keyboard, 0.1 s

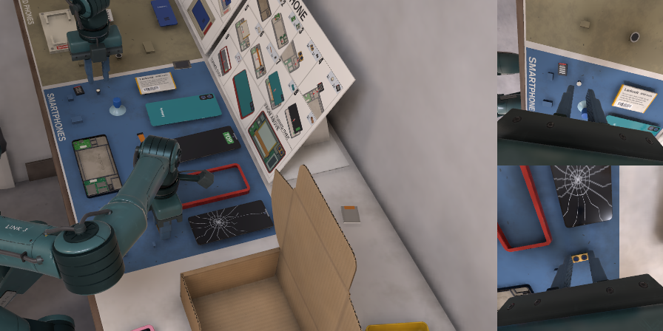R -86 1132 836, 0 100 -1, 39 -1 -92, 29. L -262 1095 1224, -1 100 0, 94 1 35, 24. Base. Camera 1151, 6 75 66, 100 -8 0

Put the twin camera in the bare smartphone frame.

R> a6 r13 w6 x3
